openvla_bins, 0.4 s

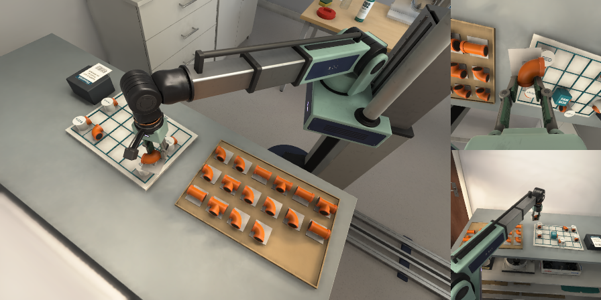R -200 4 670, -9 55 83, -96 -27 7, 30. Base. Camera 711, 10 -55 -83

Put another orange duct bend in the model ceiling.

76 109 155 123 155 167 48 128 128 128
